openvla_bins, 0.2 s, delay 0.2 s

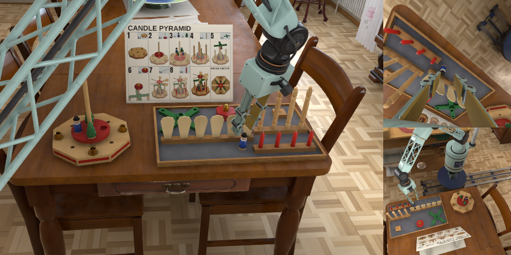R 164 -10 1198, -20 67 71, -80 31 -52, 45. Base. Camera 1544, 4 -82 -57

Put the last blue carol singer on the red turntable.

129 129 130 128 128 128 66 128 128 128
